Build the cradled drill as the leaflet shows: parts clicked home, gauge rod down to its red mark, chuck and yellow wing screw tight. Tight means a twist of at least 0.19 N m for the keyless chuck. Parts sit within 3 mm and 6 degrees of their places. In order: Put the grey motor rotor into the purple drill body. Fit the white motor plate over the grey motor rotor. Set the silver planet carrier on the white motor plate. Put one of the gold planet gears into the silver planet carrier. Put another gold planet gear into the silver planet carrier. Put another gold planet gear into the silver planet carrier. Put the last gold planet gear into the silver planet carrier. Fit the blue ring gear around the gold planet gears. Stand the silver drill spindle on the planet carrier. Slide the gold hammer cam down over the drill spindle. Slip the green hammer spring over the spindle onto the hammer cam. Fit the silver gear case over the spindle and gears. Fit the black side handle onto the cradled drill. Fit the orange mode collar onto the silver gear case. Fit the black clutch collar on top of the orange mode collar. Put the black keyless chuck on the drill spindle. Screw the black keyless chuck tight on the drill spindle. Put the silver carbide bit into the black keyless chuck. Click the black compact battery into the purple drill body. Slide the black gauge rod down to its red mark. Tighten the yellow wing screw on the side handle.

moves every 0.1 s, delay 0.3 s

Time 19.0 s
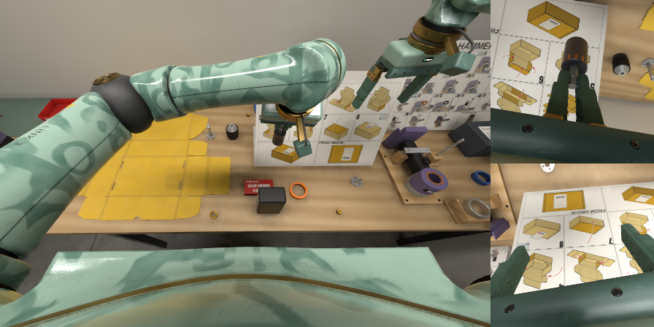C560 R579576335500600499401500483110e622523276 L521587328503591542400499509010e449552307

B500490492
B501480484
B501470476
B501461470
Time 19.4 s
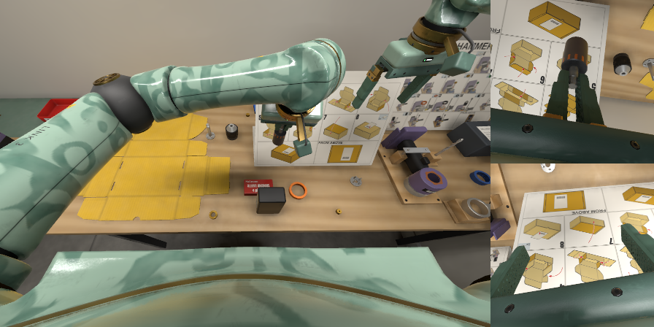C560 R579576335500600499401500483110e623523276 L522587327504591542400500509010e450553307

B501456467
B501455465
B500457466
B500461469
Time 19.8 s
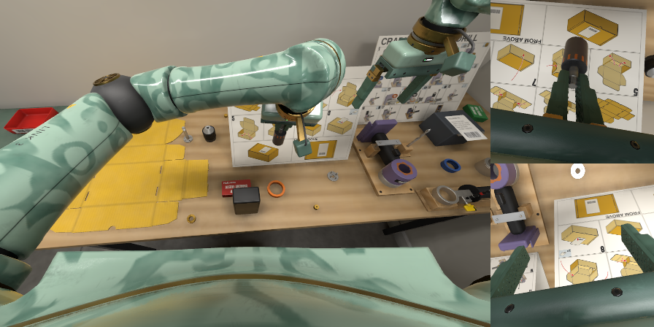C560 R579576335500600499401500483110e619523278 L521587327504591542400500509010e445553306

B501467474
B501476481
B500488490
B501493494
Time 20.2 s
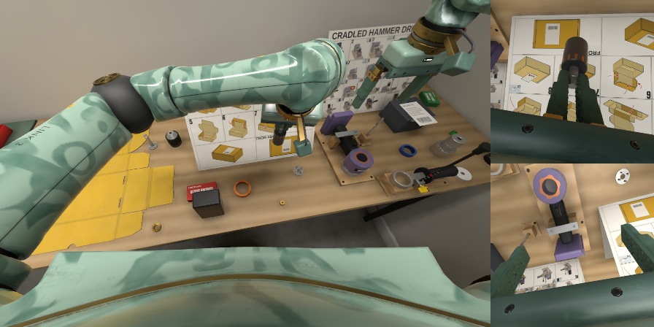C560 R579576335500600499401500483110e622523277 L521587328503591542400499509010e448552307

B504487489
B508474479
B512462468
B514453461
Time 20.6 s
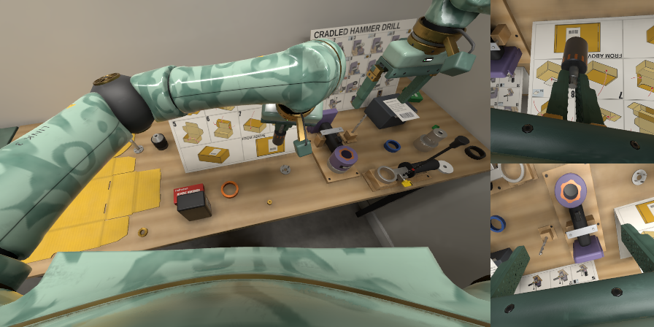C560 R579575335500600500401500483110e624523277 L522587328504591542400500509010e451553307

B514449458
B513451460
B512458465
B510468473
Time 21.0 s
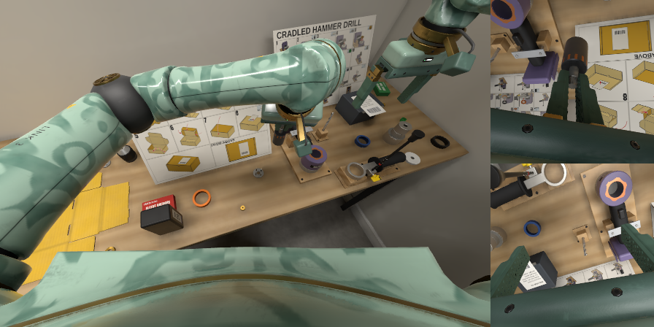C560 R579576335500600499401500483110e622523276 L521588327503591542400499509010e448552306

B506480483
R496498499
hold
hold
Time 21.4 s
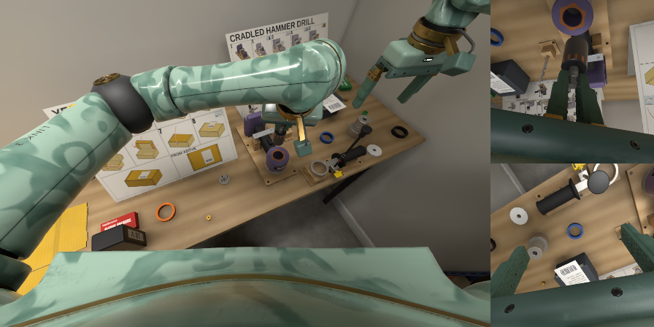C560 R579576335499600499401499483110e621523276 L521588327503591542400499509010e448552306

hold
hold
hold
hold
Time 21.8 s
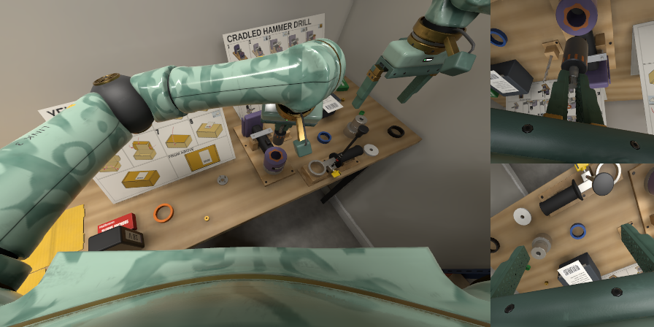C560 R579576335500600499401500483110e623523277 L521587328504591542400500509010e449553307

hold
hold
hold
L500509499
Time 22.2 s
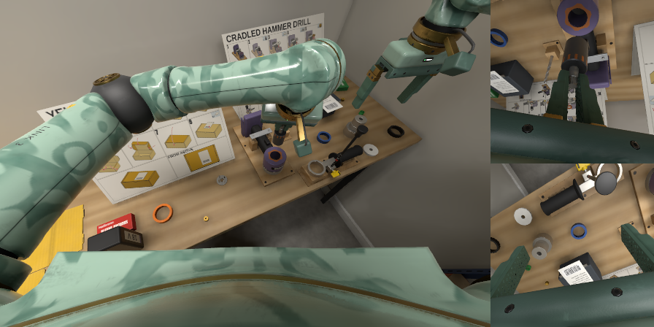C560 R579576335500600499401500483110e622523277 L521587328504591542400500509010e449553307

L500520499
L499529499
L500532499
L500526499
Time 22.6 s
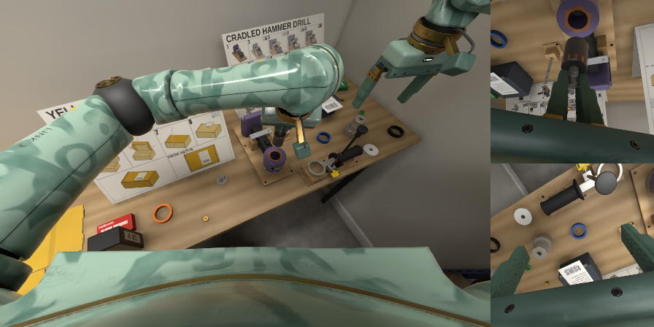C560 R579576335500600499401500483110e622523277 L521590327504591542400500509010e449554306

L499516499
L499506499
L500501499
hold
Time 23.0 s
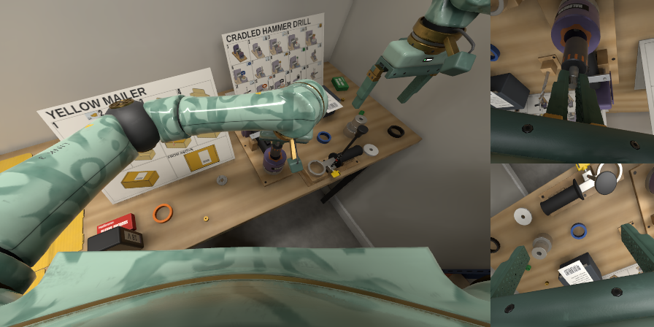C560 R579576335500600499401500483110e622523276 L521603327503591542400499509010e448562304

hold
L501504501500500499500
L502510502
L502516501e501514494
L501520499
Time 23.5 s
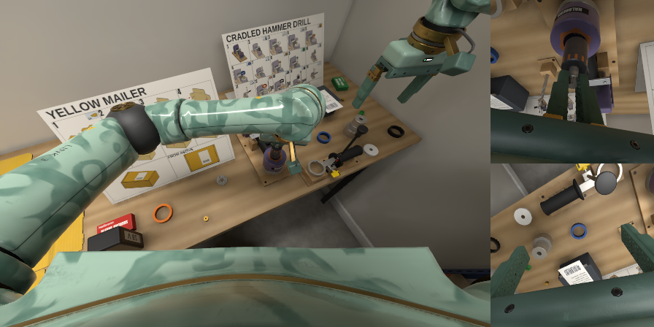C560 R579576335500600499401500483110e622523276 L522605328504591542400500509010e448564303

L500521499
L499518500
L500513499
L500509499499500500512
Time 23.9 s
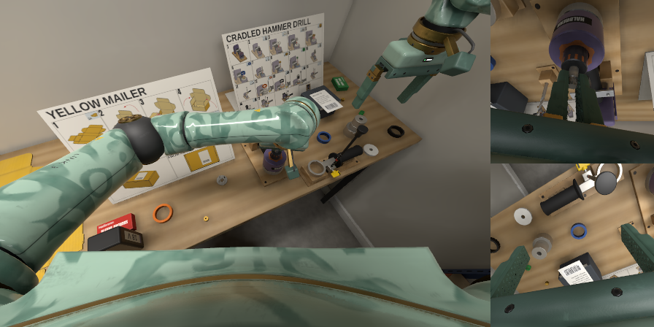C560 R579576335500600499401500483110e622523276 L522613328504591542400500509010e448570301

hold
hold
hold
hold
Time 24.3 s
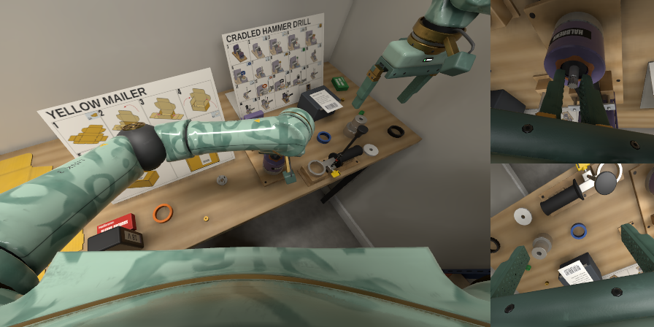C560 R579576335500600499401500483110e622523276 L522618328504591541400500509022e448572300

hold
R509503502500500500460 L500488500
R520509505500500500460 L498477499
R530518507500500500471 L492475497497500500500
R535525509 L483481495494500501500
R535531510 L470497491491500501500
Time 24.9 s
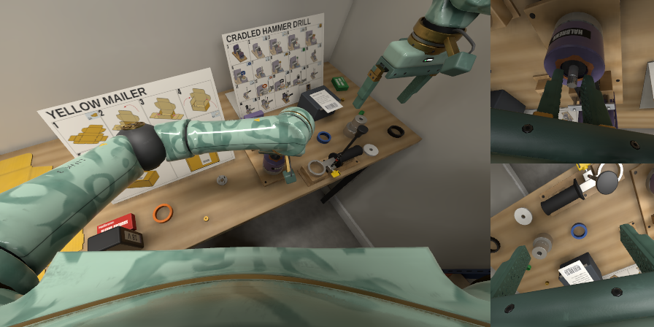C560 R582577336500600499401500483077e623524276 L522614328504591541400500509022e448570301

R533534509 L459512488489500501500
R530536508 L454523487488500502500
R529538508 L453527487487500502500e460515489
R527541507 L455529486487500502500e461517485
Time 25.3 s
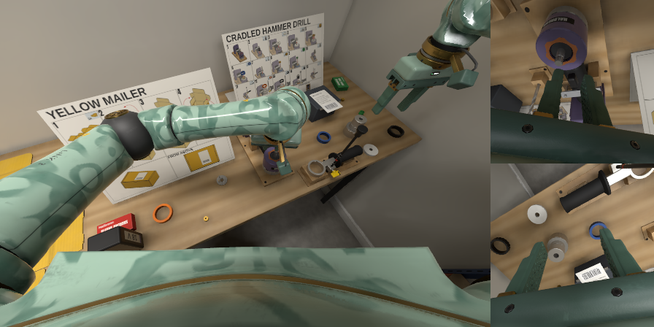C560 R596589340499600499401499483063e625531273 L512609325504595532400501510022e437568302

R524543506 L456529486488500502500
R520544506 L458526487488500502500
R516544505502500499500 L461522489489500501500
R511542504 L471515492493499501500
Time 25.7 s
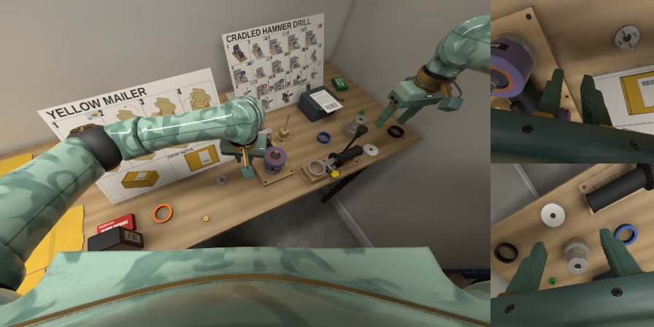C560 R607604343499600498401499483063e625537274 L495619320502599517400500510022e424574298

R507537502 L482509494495499501500
R504527501 L492504497
R501517501
R499508500
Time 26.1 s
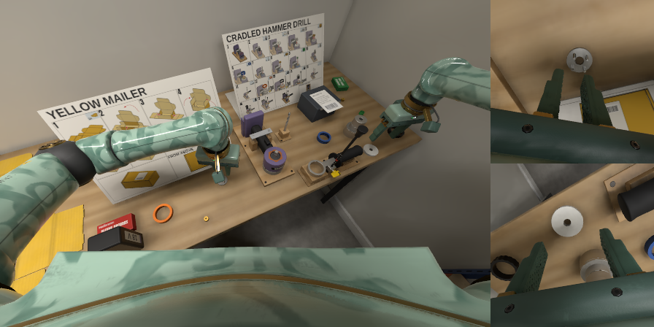C560 R615625345500600499401500483063e623546277 L479629315500600502400500509022e410577291

hold
hold
R500499500
R500500500
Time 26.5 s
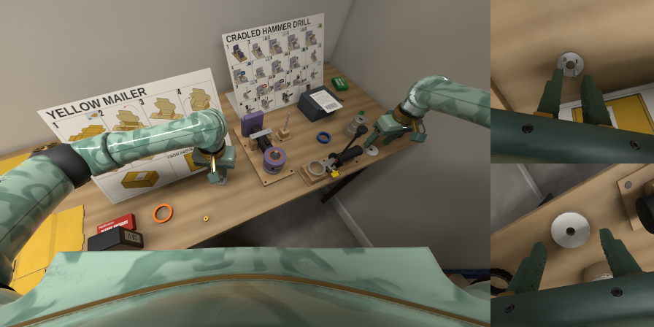C560 R616632345500600500401500483063e621549278 L477630315500600500400500509022e409577291

R501506500
R502513500
R502515500
R501514500
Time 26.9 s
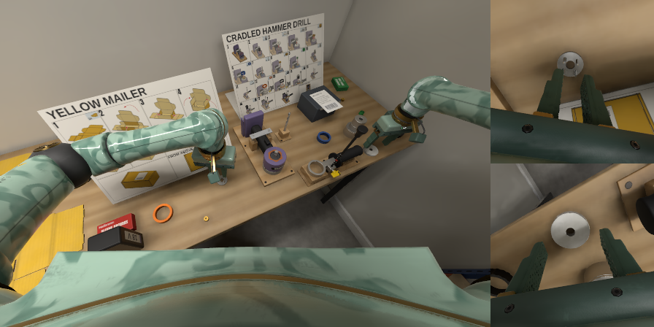C560 R616633345500600500401500483063e621549278 L477630315500600500400500509022e409577291

R501512500
R500509499e497502504
R500504499
R500500500
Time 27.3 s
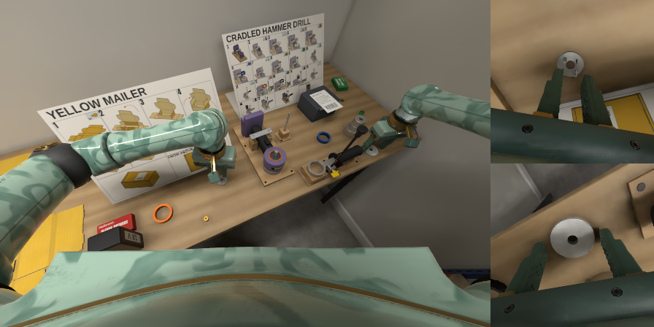C560 R616639345500600500401500484063e619553280 L477630315500600500400500509022e409577291

R500500500
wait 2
R500500499
R500501499
R500502499
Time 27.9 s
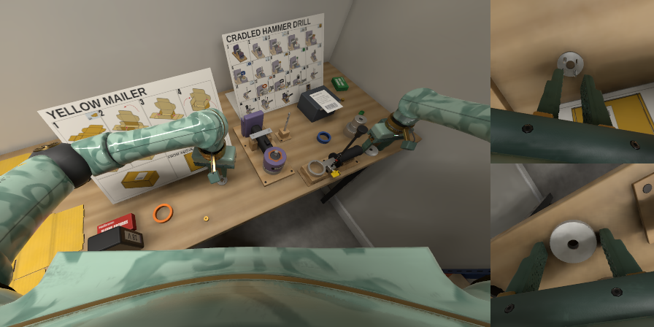C560 R617641346500600500401500484063e619552281 L477630315500600500400500509022e409577291

R500500500
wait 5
R499499499 L491500494
R499499499500500500460 L483500489
R499498500500500500460 L482499488
R499497500500500500460 L486499491
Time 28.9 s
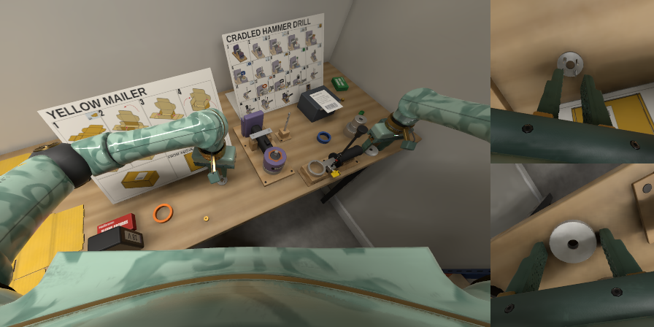C560 R616641345500600500401500483063e619552280 L476630314500600500400500509022e408577290

R500488500500500500490 L493500495
R499476499500500500490
R494462498500500500490
R488454496
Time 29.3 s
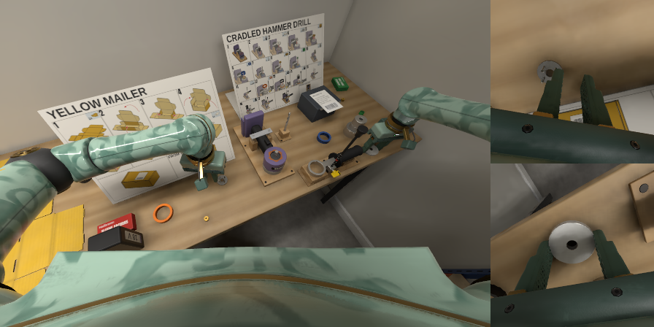C560 R616640345500600500401500483049e619552280 L470630310500600500400500509022e402576288

R479454494
R470458493
R462465492
R456471490
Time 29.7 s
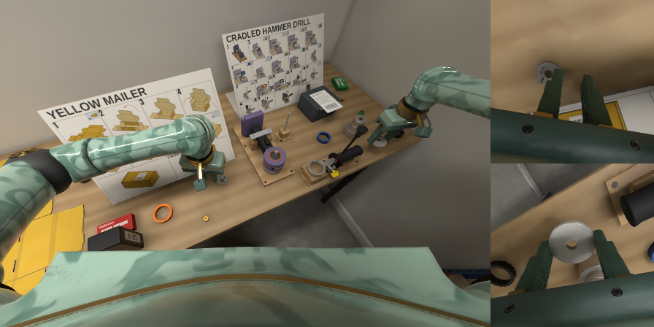C560 R611621344500600500401500483049e624543276 L470630310500600500400500509022e402576287

R452477490e496487507
R450481489e494487509
R449486489
R448489489
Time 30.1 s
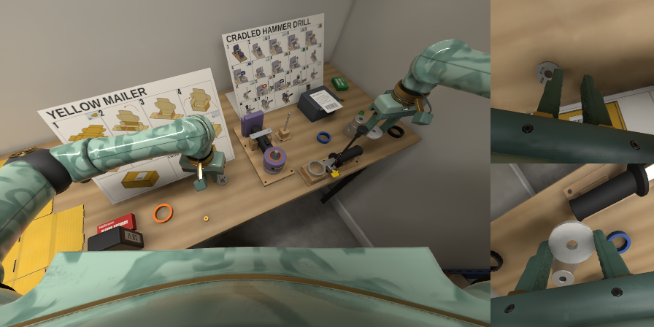C560 R593608341501600501401501483049e624537276 L470630310500600500400500509022e402576288

R449492489
R449494489
R448497489
R448499489
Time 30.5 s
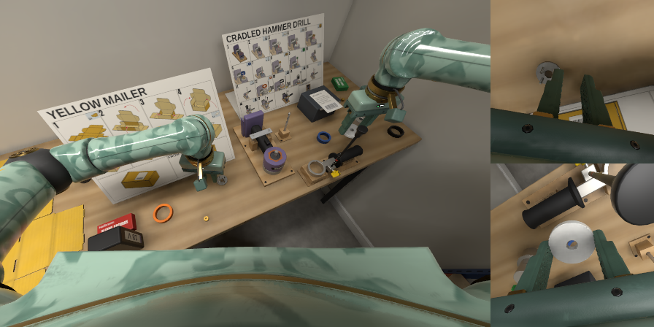C560 R574603337501600500401501484049e621535281 L470630310500600500400500509022e402576287

R448500489
R449502489
R449505489
R451509489
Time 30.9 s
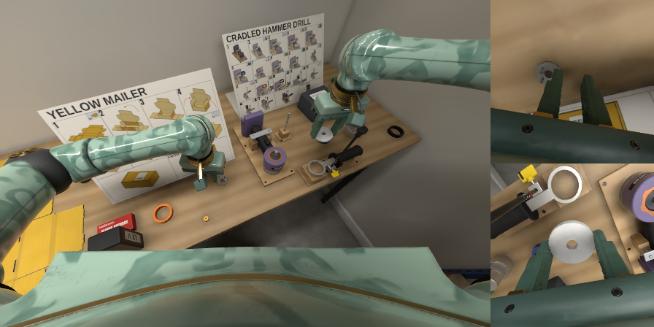C560 R548602331501600500401501483049e609532293 L470630310500600500400500509022e402576287

R456514490
R463518492
R478518495
R491515498
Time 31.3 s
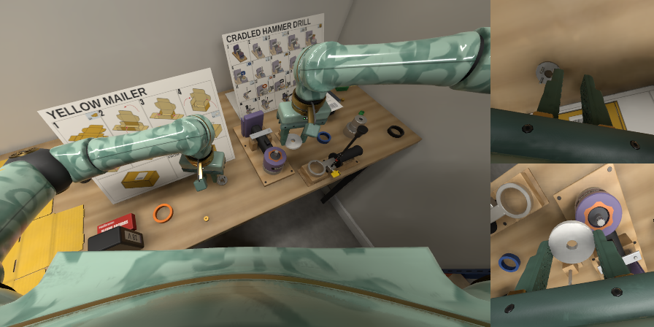C560 R527606327501600500401501483049e594533302 L470630310500600500400500509022e402576287

R498509499
hold
hold
hold
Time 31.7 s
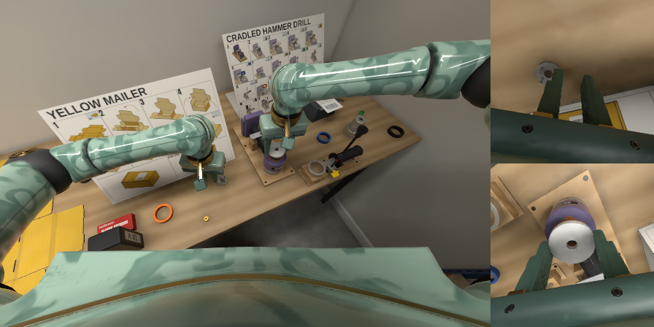C560 R521613325500600500401500483049e588537305 L470630310500600500400500509022e402576287

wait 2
R501501501
R502502502
R502504502
R502504501
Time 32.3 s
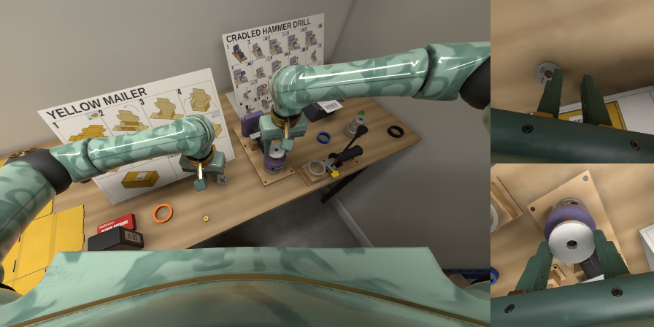C560 R521613326500600500401500483049e589538305 L470630310500600500400500509022e402576287

R501505500
R500505500
R500505500
R500504499
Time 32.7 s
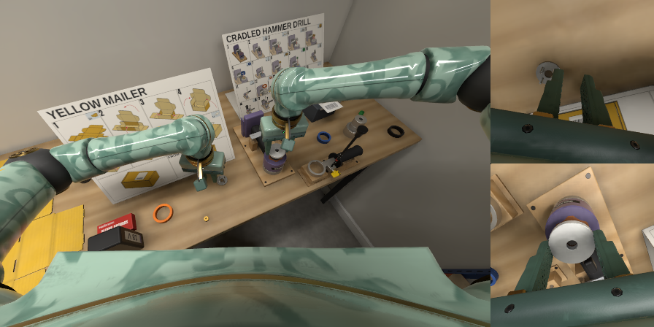C560 R522615326500600500401500483049e589539305 L470630310500600500400500509022e402576287

R500504499
R500505499
R500505500
R500505500
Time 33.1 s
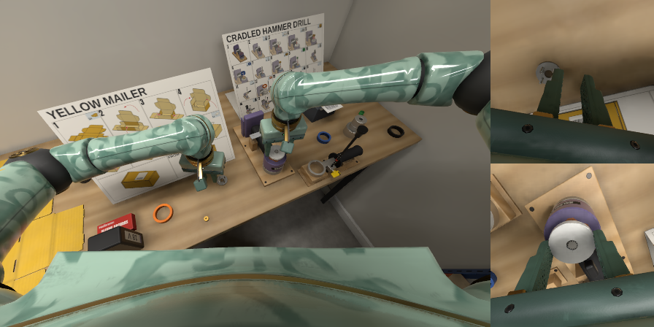C560 R522617326500600500401500483049e589540305 L470630310500600500400500509022e402576287

R500505500
R500504500500500500512
R500502500
hold
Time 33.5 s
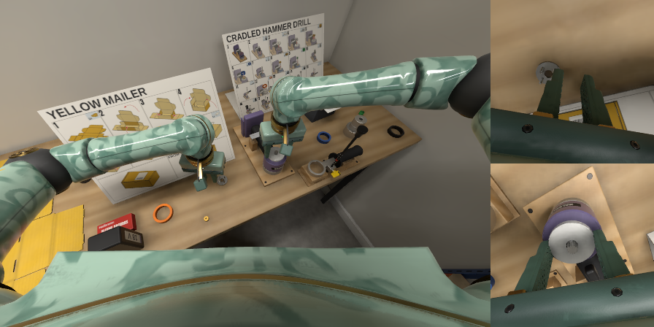C560 R522620326500600500401500483049e588542305 L470630310500600500400500509022e402576287

hold
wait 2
R500489499 L505498503500500500527
R501477498 L512496507
R506468492 L516495509
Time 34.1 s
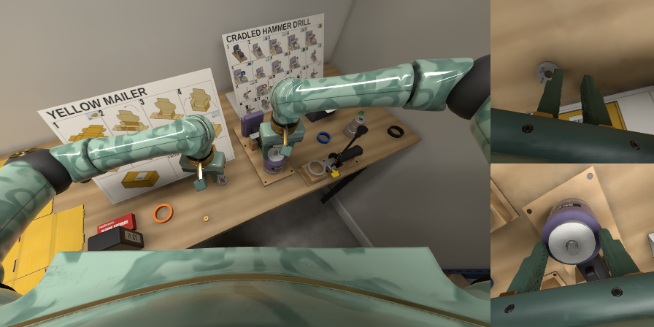C560 R522620326500600500401500483061e588542305 L470630310500600500400500509022e402576287

R513465484 L516496509
R523468476 L511500506
R532475471 L505504503
R538482471499500500500
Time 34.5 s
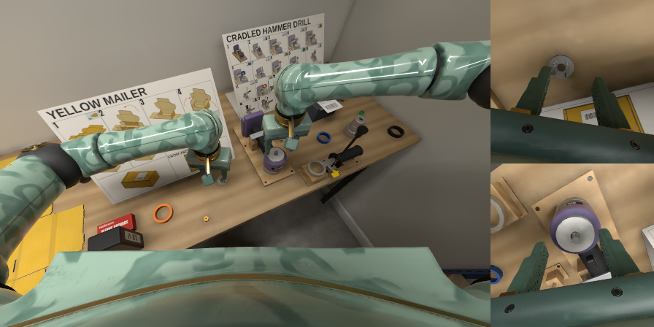C560 R525608323500600500401500483061e593534303 L476629314500600500400500509049e408575291

R543486473499499500500 L500501500
R546489476499496500500
R548491479499495500500
R549494483499495499500
